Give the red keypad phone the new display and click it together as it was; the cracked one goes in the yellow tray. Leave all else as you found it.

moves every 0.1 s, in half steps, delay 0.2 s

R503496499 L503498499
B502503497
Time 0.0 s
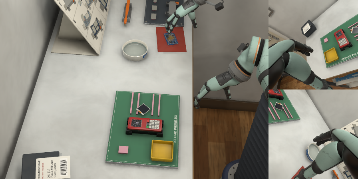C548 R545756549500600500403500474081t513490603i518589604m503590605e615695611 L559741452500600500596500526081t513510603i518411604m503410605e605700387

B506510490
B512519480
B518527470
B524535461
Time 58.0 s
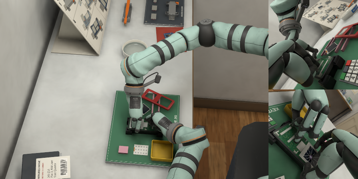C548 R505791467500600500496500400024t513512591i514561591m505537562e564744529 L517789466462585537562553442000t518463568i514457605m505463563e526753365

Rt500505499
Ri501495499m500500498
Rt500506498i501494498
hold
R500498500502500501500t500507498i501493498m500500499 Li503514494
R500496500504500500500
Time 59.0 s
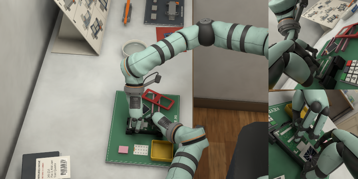C548 R505791468500600503496503400023t513514592i514562591m505537558e563743529 L516789466462585537562553441000t518463568i514459605m505463563e526753366

R498492499504500500500t500513496i502487495m500500499
R498492499503500499500
R500490500503500499500t500514495i502487495m500500499 Li503516493
R500490500504500500500t500515494i502486494
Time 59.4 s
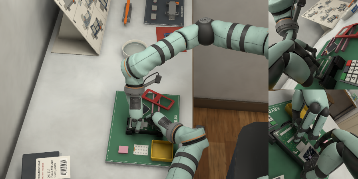C548 R505790468500600506496506400023t514514592i514561592m505537556e562742529 L517789466462585537562553441000t518463568i514458605m505463563e526753366

Li503515493
R500498500503500499500t501516494i503485494m500501499
hold
Rt501517494i503483493m500500498 Li504516492
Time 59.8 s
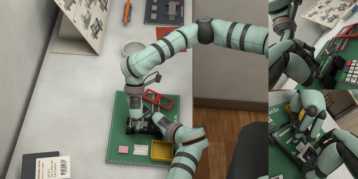C548 R505789468500600508496508400023t513514592i514561592m505537555e562741529 L516789466462585537562553442000t518463568i514459605m505463563e526753366

R500498500503500499500
Rt501518493m500500499
hold
Li504517492
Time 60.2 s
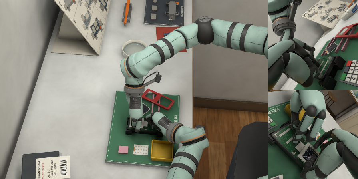C548 R505789468501600510496510401023t513514592i514562592m505537554e561740528 L516789466462585537562553442000t518463568i514458605m505463563e526753366

hold
hold
R498496499t501516494i503484493m500500499 L503506499i504518492
R497492501t500513495i502486494 L508488497
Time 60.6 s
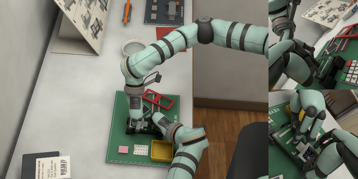C548 R505789468501599510496510401023t513514592i514562592m505538553e561740528 L516789466462585537562553442000t518463568i514458605m505463563e526753366

R495482504t500511496i502488495 L517464498496502498500i504517492
R493474510497500501500t500510497i501489496 L524444492496502498500e488470501
R481478524495500502500t500509497i502490496 L515444479496504495500i499497501e485454486
R465488538493500501500t500508497 L498454465493506492500i499493503
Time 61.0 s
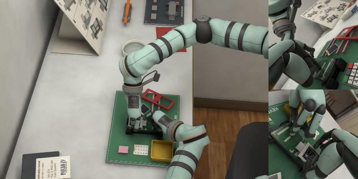C548 R503788468501599510496510401023t513514592i514562592m505538552e561739529 L518786466464586535562551440000t517464568i516468601m505463563e525752366

R453496543491500500500i501491497 L478462446489506490500i499492503
R453502543491500500500 L465466433486508488500i499497501
R464514535495500502500t500507498 L461468424484510487500i499497501e506410418
R476524524496500503500i501492497 L461464419485510486500i500499501
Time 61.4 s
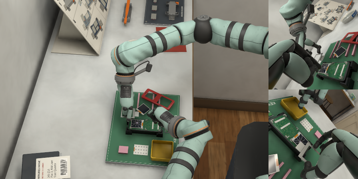C548 R496785476501600504496504400023t513515591i514562592m505538552e560738527 L518776458469590532562544435000t518463568i515463603m505463563e522741358

R489534512 L463464423485510486500
R497542505 L465468428484508487500i500499500
R501536503 L468472441487506491500
R502524501 L475476453490506493500i500499500
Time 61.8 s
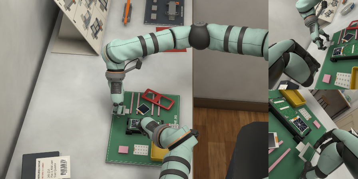C548 R489790481500600500496500400023t513514591i514562593m505538552e558741522 L509769441481595523561530426000t518463568i515461604m505463563e526722340

R503510499 L483484467494504495500
Rt500505499i501494498 L490490479
Rt500502500i500498500 L497492489i499496501
Rt500499500i500501500
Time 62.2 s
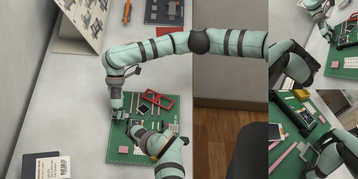C548 R489796482500600501496501400023t513515591i514562592m505538552e558744520 L504764429487598517559521422000t518463568i515462604m505463563e532712331

Rt500498500 L502498501
Rt500497500i500503500 Li500499501
Rt499497500i499503500
Rt499496500i499506500m500500502
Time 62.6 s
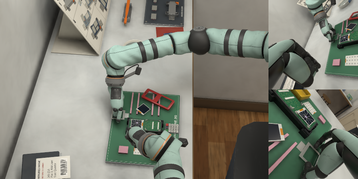C548 R489796481500600501496501400025t513513591i514563592m505538552e558744520 L503763428488598517559521422000t518463568i515461604m505463563e532711330

Rt499498499i499504499m500499505 Li500499500
Rm500499507
Rt501501499m500499506
Rm500500505 Li500501500
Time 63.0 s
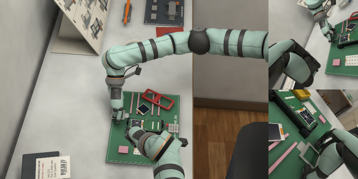C548 R489796481500600501496501400030t512510591i513568592m505537556e558744520 L503763428488598516559521422000t518463568i515461604m505463563e532711330

hold
Li500501500
Rm500500501 Li500499500
hold
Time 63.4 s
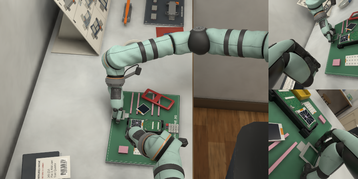C548 R489796482500600501496501400029t513511590i513569592m505536562e558744520 L503763428488598516559521422000t518463568i515461604m505463563e532711330

hold
Li500499500
R505498498
R507496499 L504498502
hold
R504496500498500499500
L503498499
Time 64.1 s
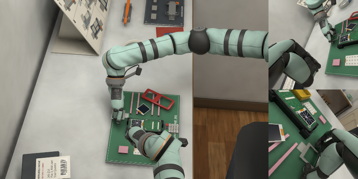C548 R490796481500600501496501400029t513511590i513569592m505536562e558744521 L503764428488598516559521422000t518463568i515462604m505463563e532711330

R503498499
R503492499t501504500i501495500
R503480499t500502500i500498500
R504466500t500501500
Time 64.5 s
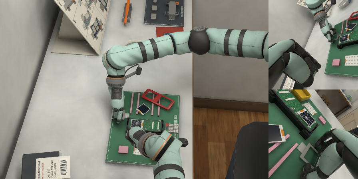C548 R490796481500600500496500400029t513511590i513569592m505536562e558744520 L503764428488598516559521422000t518463568i515462604m505463563e532711330

R505456498i500499500
R511454492500502500500t500502500i500496499m500500499
R520462483t500502500i500499500m500500501
R531476475500502500500t500502500i500498500m500500499e510490523
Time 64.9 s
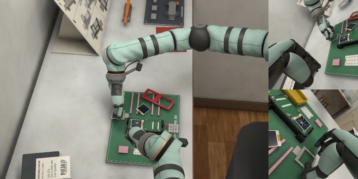C548 R490790481500600500496500400026t513513590i513566592m505536562e558741522 L503764428488598516559521422000t518463568i515462604m505463563e532711330

R542488463500504500500t501500500i500500501m500500501
R547496457498504499500t501500500i500498500
R546500458i500501500
R538504466498502499500i500501500
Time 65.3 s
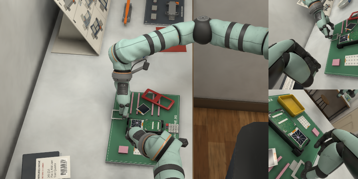C548 R496785475500600501494501400023t513515590i513564592m505536562e561739528 L503764428488598516559521422000t518463568i515462604m505463563e532711330

R525510477i500501500
R514510489500502500500
R506504496
hold
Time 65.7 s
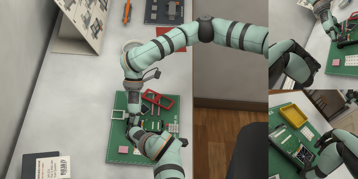C548 R504786468500600500492500400023t514515590i513564592m505536563e564741531 L503764428488598517559521422000t518463568i515462604m505463563e532711330

hold
R504504500
R504510500
R503512499
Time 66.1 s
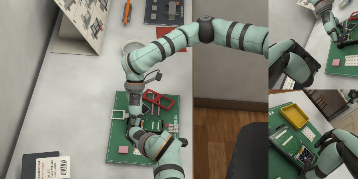C548 R504787467500600500492500400023t514515590i513564592m505536563e564742531 L503764428488598516559521422000t518463568i515462604m505463563e532711330

R503512499498500499500
R502508501
R502504501
hold
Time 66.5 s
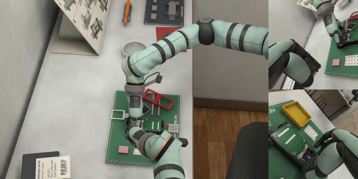C548 R505790467500600500492500400023t514515590i513564592m505536563e564743531 L503764428488598516559521422000t518463568i515462604m505463563e532711330

hold
Rt500502500i501497500
Rt500505500i501495500
Ri500495500
Rt500502500i500497500
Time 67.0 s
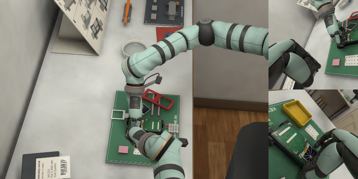C548 R505791467501600500492500400023t514515590i514564592m505536563e564744531 L503764428488598516559521422000t518463568i515462604m505463563e532711330

Rt500500499i500497499m500500499
R503498499t500502499i501497498m500500497
hold
R503496499t500504499i500497499m500500497
R503492499m500500497
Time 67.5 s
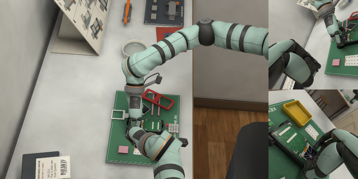C548 R505791467501600500492500400019t514517590i514559591m505536562e564744531 L503764428488598516559521422000t518463568i515462604m505463563e532711330

R503488499
R503484499m500500497
R503482499t500503499
R501482498
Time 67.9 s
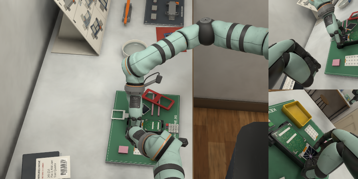C548 R505790468501600500492500400018t514518591i514559591m505536558e564744531 L503764428488598516559521422000t518463568i515462604m505463563e532711330

R500488500i501496499m500501498
R502494501
hold
hold
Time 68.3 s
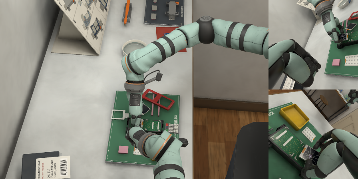C548 R505787467500600500492500400018t514518591i514560591m505537556e564742531 L503764428488598516559521422000t518463568i515462604m505463563e532711330

R505486498500502500500
R510476494500508500500
R518476482502518501500
R526480471502528501500
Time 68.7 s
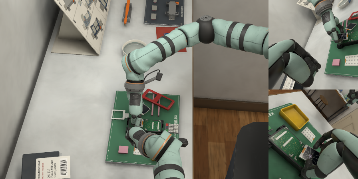C548 R505786467501600500491500400018t514518591i514560592m505537554e564741532 L503764428488598516559521422000t518463568i515462604m505463563e532711330

R529486465500532500500
R532494465498534499500
R532498465500534500500
R533498463500532500500
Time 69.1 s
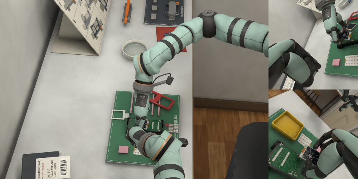C548 R510783461500600501472501404018t514518591i514560592m505537554e566738535 L503764428488598516559521422000t518463568i515462604m505463563e532711330

R533496463500534500500
R532496465500534500500
R534498464500534500500
R533502463500534500500
